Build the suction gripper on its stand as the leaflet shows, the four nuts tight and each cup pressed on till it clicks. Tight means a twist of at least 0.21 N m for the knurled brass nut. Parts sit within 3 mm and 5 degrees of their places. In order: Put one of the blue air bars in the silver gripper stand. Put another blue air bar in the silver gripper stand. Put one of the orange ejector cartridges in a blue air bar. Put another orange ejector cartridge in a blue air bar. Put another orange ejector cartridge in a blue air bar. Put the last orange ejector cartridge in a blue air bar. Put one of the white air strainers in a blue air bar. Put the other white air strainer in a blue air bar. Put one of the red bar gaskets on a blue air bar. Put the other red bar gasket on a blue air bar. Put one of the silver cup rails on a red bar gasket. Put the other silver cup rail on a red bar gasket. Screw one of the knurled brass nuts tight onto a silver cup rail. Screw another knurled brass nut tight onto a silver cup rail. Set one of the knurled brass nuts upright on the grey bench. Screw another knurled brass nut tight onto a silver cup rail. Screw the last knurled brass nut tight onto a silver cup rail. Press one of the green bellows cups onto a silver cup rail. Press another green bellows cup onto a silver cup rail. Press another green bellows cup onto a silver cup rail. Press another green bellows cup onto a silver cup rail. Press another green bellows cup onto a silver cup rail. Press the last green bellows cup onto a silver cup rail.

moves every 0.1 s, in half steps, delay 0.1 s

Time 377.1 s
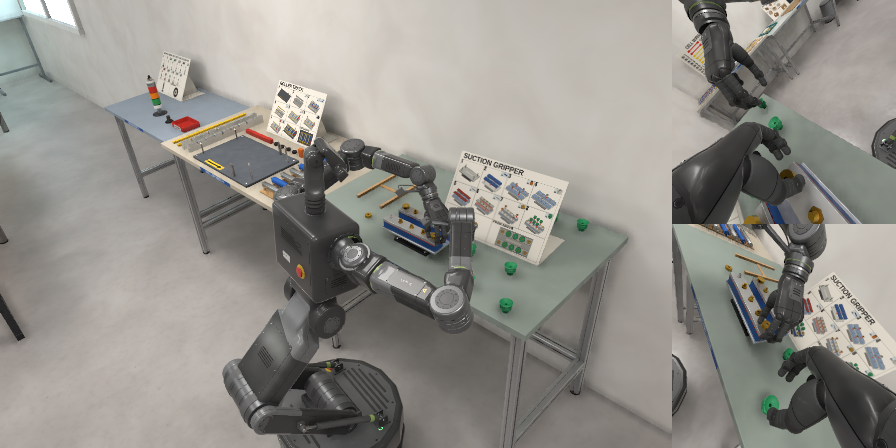C533 R571764596500600500523500597046t515516625i524577626m506577626r490540566l479539559e549734499 L561777635500600500463500593036t526478625i524427625m506427625r490460566l478460559e496727710

L516498500t490502500
L514498497t488498500
L509498496t488493499
L505498495t489490499
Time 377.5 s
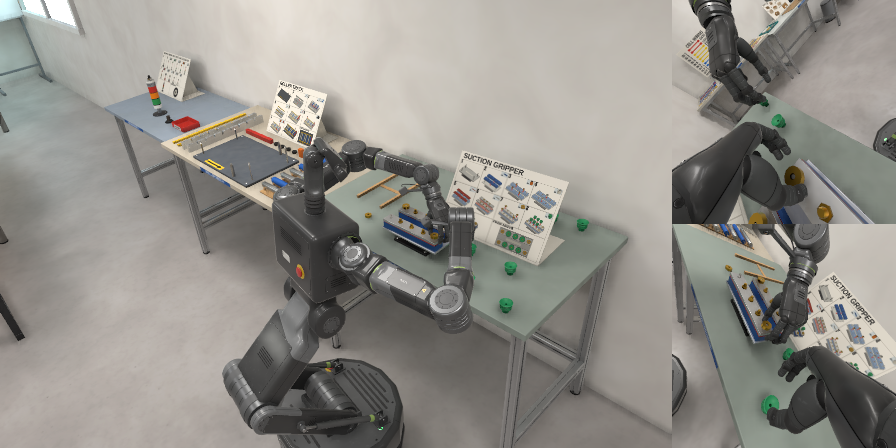C533 R571764596500600500523500597046t515516625i524577626m506577626r490540566l479539559e549734499 L563777636500600500463500593047t522489625i524427625m506427625r490460566l478460559e497728708

Lt493487499
Lt496487499
Lt500487499
Lt502488499
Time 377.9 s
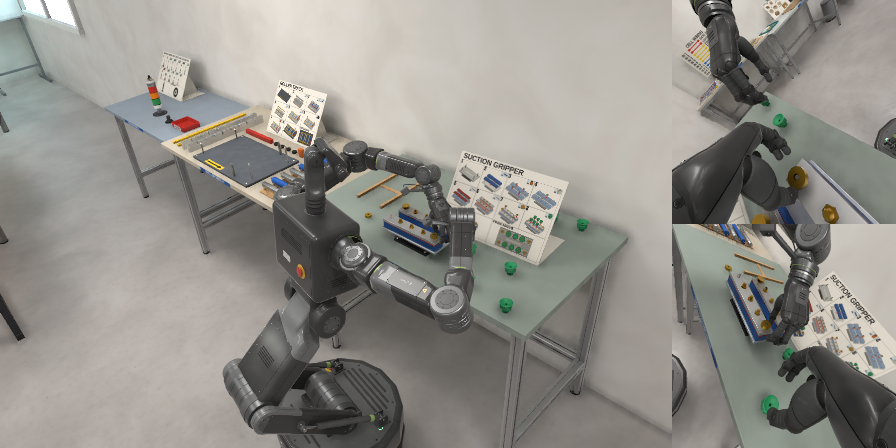C533 R572764596500600500523500597046t515516625i524577626m506577626r490540566l479539559e549734499 L565777636500600500463500593042t509484624i524427625m506427625r490460566l478460559e498728708

Lt505489499
Lt506490499
Lt507491499
L495496495t508492499
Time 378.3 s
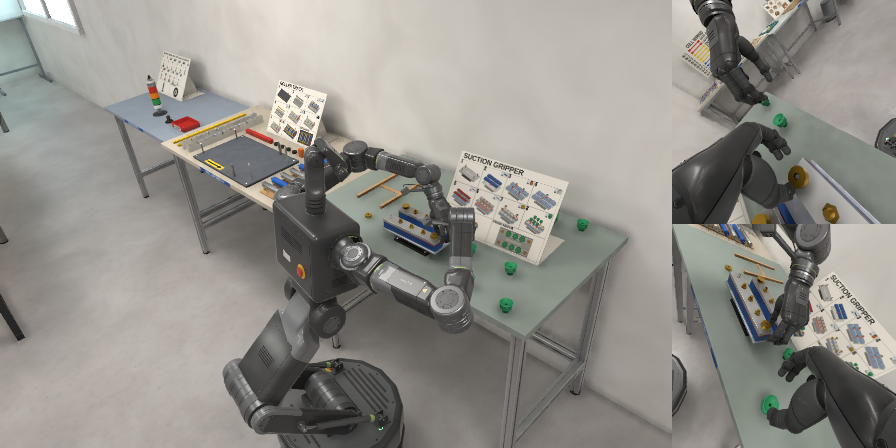C533 R572764596500600500523500597046t515516625i524577626m506577626r490540566l479539559e549734499 L565777636500600500463500593037t508479624i524427625m506427625r490460566l478460559e498728708

Lt509492499
L496496491t510492499
L498496484t511492499
L498496476t511492499
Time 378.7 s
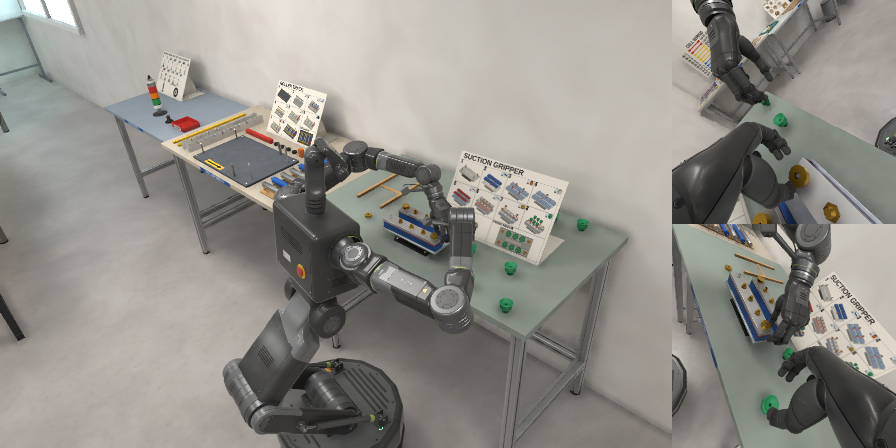C533 R572764596500600500523500597046t515516625i524577626m506577626r490540566l479539559e549734499 L565777636500600500463500593037t510479624i524427625m506427625r490460566l478460559e498728707

L495496470t512492499
L487496470
L476496477t512494499
L470496487t513498500
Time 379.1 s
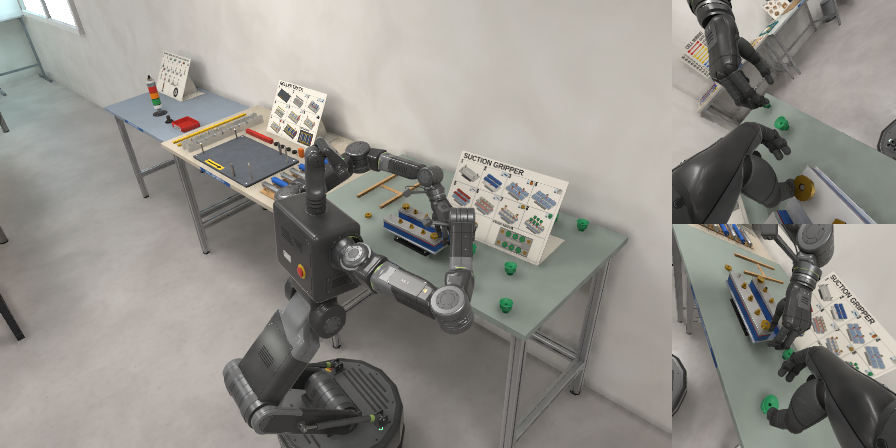C533 R572764596500600500523500597046t515516625i524577626m506577626r490540566l479539559e549734499 L566777632500600500464500593032t512474623i524427625m506427625r490460566l478460559e500728705

L472498505t506504501
L479500513t495507501
L484500518t492507501e487492513
L491500521t491507501
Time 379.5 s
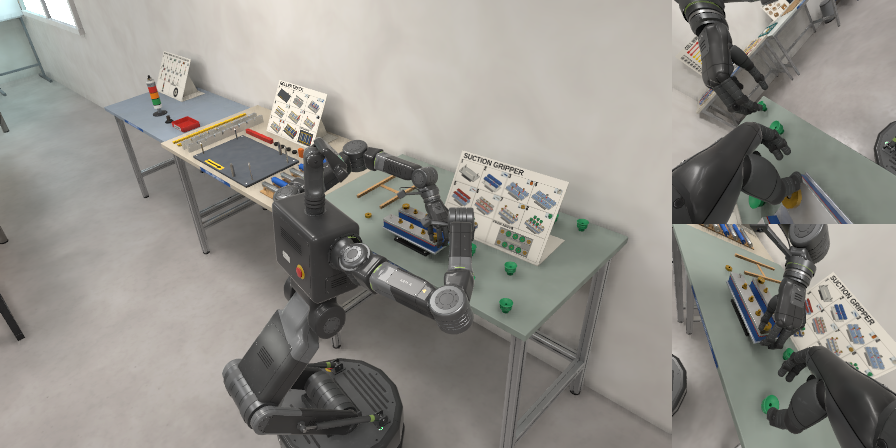C533 R571764596500600500523500597046t515516625i524577626m506577626r490540566l479539559e549734499 L561777631500600500464500593031t523473623i524427625m506427625r490460566l478460559e498727707

L497498523t491509501
L506498523t490510501
L515498521t489510501
L524498515t487509500
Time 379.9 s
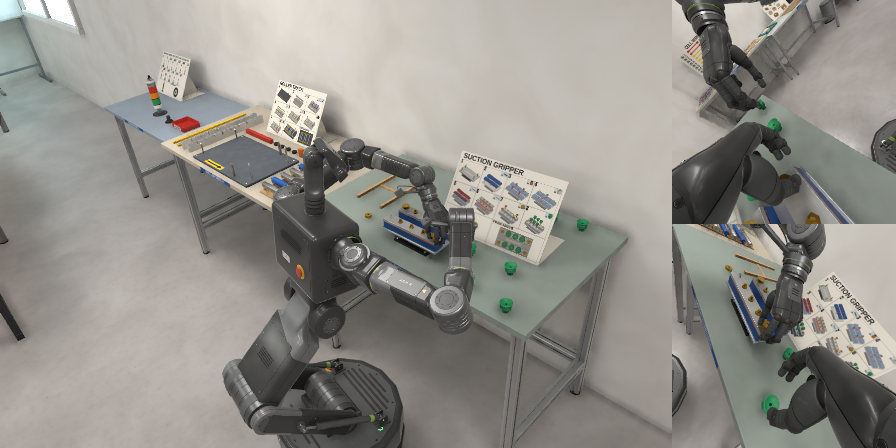C533 R571764596500600500523500597046t515516625i524577626m506577626r490540566l479539559e549734499 L559777634500600500463500593034t522476624i524427625m506427625r490460566l478460559e496726710

L525498502t487503499
L522498489t491498499
L514498482t497495500
L505498478t501495500
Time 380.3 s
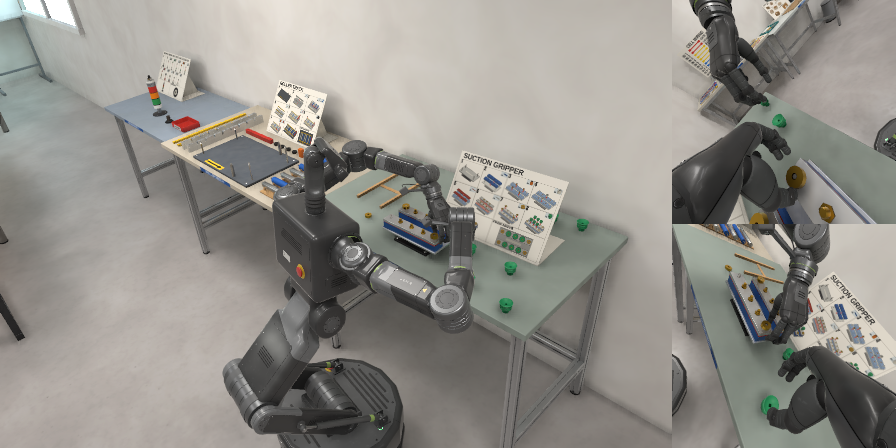C533 R572764596500600500523500597046t515516625i524577626m506577626r490540566l479539559e549734499 L564777636500600500463500593044t508486624i524427625m506427625r490460566l478460559e498728708

L497498478t504494500
L489498480t506494500
L481496482t509492500
L479496482500488500500t513492501
